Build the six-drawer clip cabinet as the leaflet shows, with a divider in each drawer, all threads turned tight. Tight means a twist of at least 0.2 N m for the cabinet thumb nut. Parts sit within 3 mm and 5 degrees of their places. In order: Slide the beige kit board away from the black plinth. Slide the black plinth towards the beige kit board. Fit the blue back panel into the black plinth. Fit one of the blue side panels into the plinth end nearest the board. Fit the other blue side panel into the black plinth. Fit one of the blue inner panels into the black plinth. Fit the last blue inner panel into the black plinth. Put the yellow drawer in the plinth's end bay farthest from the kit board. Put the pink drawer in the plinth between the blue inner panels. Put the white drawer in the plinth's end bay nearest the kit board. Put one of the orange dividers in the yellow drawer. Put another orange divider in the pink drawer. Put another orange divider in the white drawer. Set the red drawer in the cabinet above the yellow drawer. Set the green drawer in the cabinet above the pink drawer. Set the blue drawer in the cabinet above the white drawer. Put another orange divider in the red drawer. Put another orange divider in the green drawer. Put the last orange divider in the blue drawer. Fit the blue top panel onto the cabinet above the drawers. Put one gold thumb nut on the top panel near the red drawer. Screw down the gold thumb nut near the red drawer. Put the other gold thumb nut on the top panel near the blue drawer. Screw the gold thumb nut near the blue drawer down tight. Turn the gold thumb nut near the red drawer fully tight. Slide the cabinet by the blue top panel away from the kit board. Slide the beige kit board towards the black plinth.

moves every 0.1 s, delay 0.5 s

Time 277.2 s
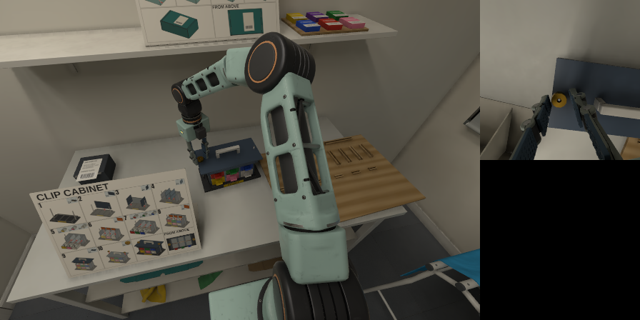C547 R459650392500600499549501587036e517540339 E488547

R500500500500441500500e513514508
R499500500500441500500
R500500500500441500500
R500500500500440500500
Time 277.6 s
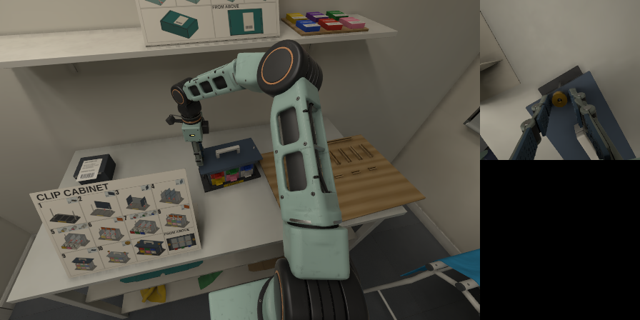C547 R459650392500600500463501593036e523545342 E488547

R500500500500441500500e510514507
R500501500500441500500
R500501500500441500500
R500500500500442500500
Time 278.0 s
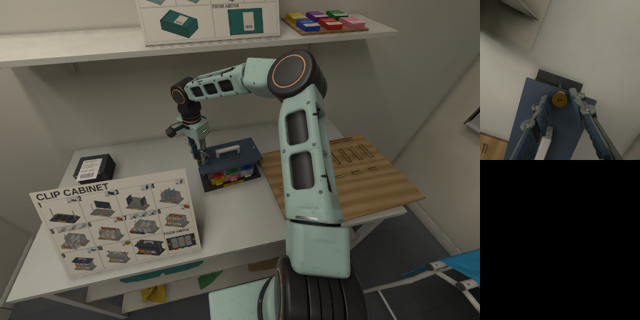C547 R459649392500600500405500530036e528550345 E488547

R500500500500449500485e506513505
R500500500500472500500
R500500500500492500500
hold
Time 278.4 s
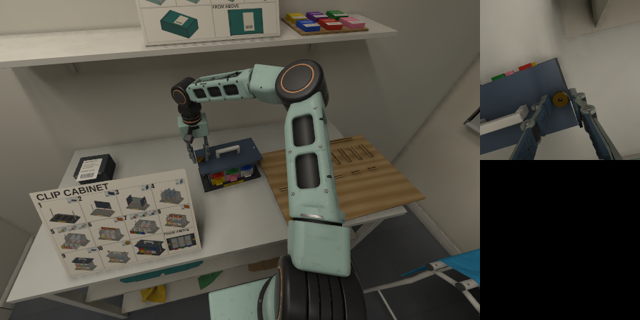C547 R459649392500600500411500455036e531555348 E488547

hold
hold
R500499500500501500494
hold
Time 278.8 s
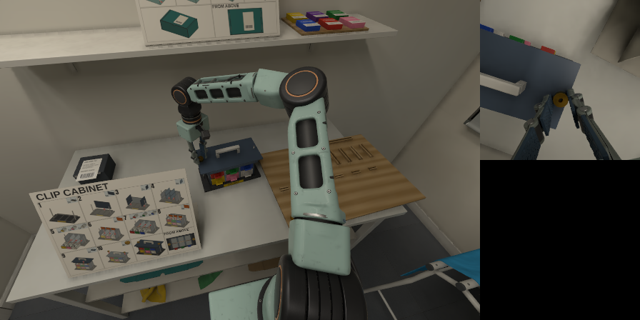C547 R459649392500600500441500419025e533559349 E488547

R500499500500500500500
hold
hold
hold
hold
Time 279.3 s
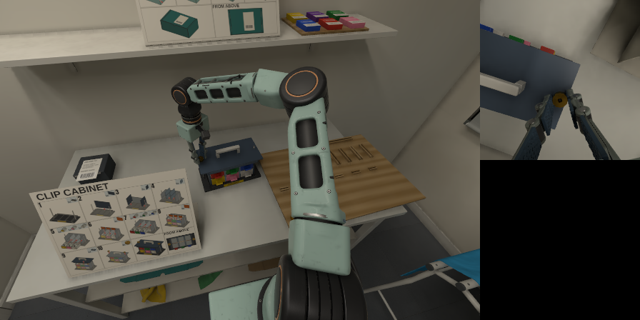C547 R459649392500600500441500419025e533558349 E488547

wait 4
R501498501500523500500
R501498501500546500500
R500498501500554500500e493489496
R500498500500555500500
R500498500500554500500
R500498501500555500500e492488495
R500498501500556500500
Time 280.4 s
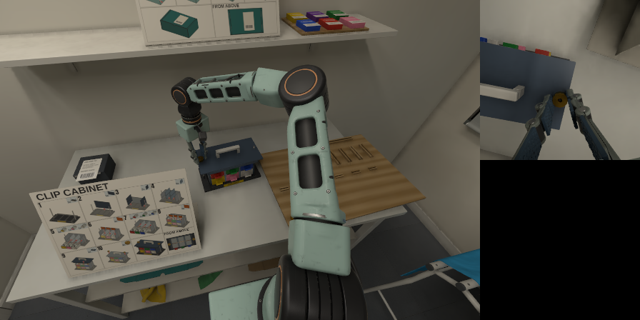C547 R459649392500600500418499443025e532556348 E488547

R500498501500556500500
R500498501500555500500
R500498501500555500500e490490494
R500498501500555499500
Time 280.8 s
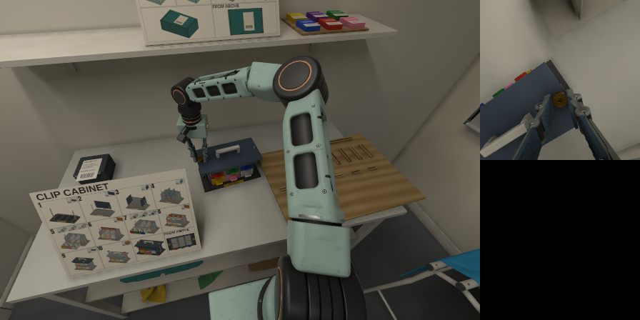C547 R459650392500600499402500521025e529551346 E488547

R500498501500555499500
R500498501500555500500
R500498501500556500500e489490493
R500498501500555500500
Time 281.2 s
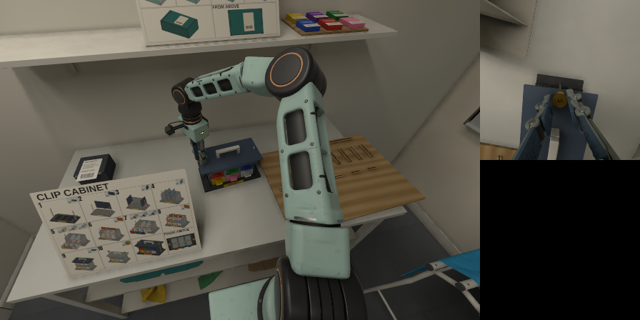C547 R459650392499600499449500586025e525546343 E488547

R500497501500555500500
R500497501500554500500
R500497501500555500500e488493493
R500497502500555500500
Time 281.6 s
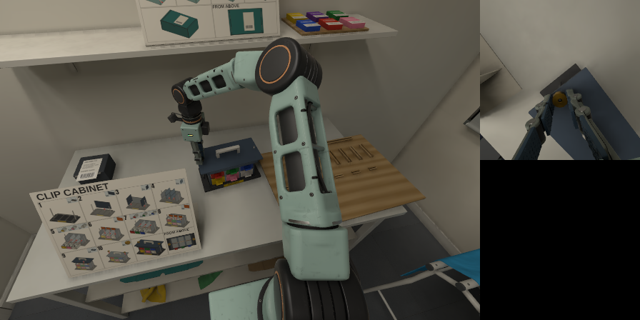C547 R459650392499600499539501592025e519542340 E488547

R500497502500555500500
R500497502500554500500
R500497502501555500500
R500497502501555500500e488494492
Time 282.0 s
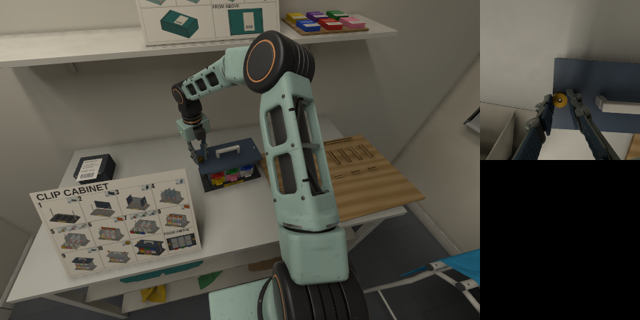C547 R459650392499600499594501534025e514538337 E488547

R500497502501556499500
R500497502501555499500
R500497502500555500500
R501497502500555500500
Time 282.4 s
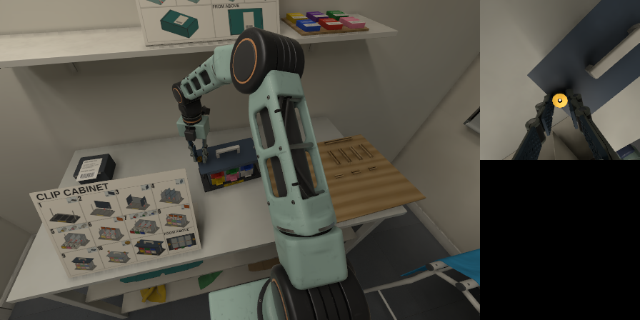C547 R459650392499600499589500455025e508535334 E488547

R501497502500551500500
R500497502501532499500
hold
hold
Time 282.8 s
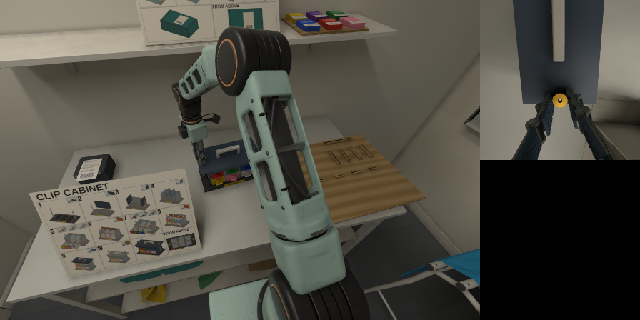C547 R459650392499600499537500407025e502534330 E488547

hold
R500500500500500500500
hold
hold
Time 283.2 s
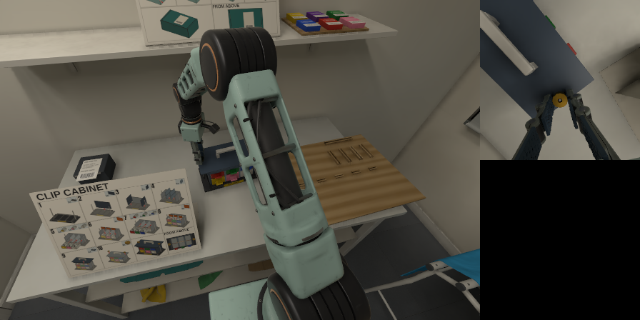C547 R459650392500600499488499401025e497533328 E488547

hold
R500500500500499500513
hold
R500500500500500500500
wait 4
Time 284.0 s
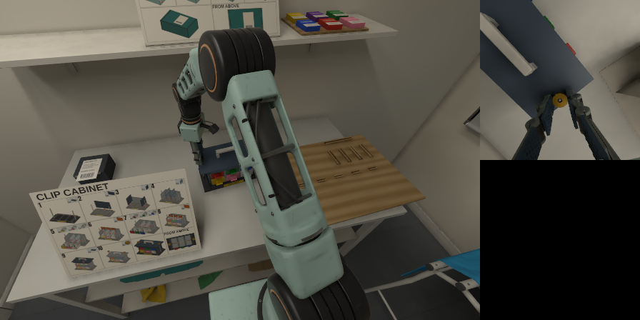C547 R459650392500600500489500401037e497533328 E488547

hold
hold
R500501500
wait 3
R501486500
R503472500500498500506
R514464494501492500500
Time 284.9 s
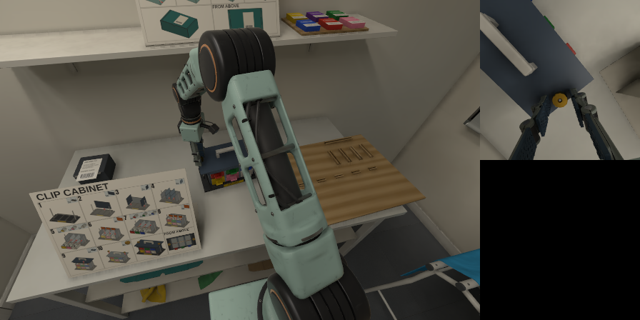C547 R459650392500600499489499401038e497533328 E488547

R527468486500484500500
R541488478500476500500
R552509473499470500500
R556520471499467500500
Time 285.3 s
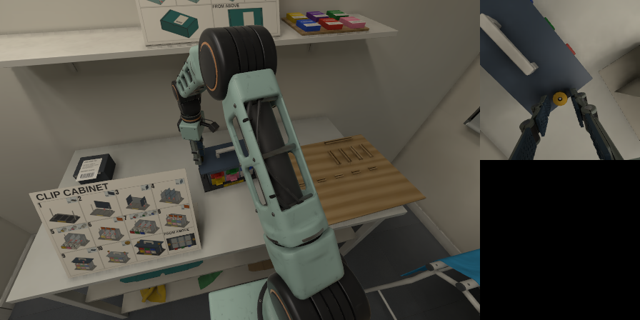C547 R460643391500600500492500400043e499531326 E488547

R555520472500467500500
R555520471500467499500
R556521470499466499500e532493492
R556521470499466499500e533495493
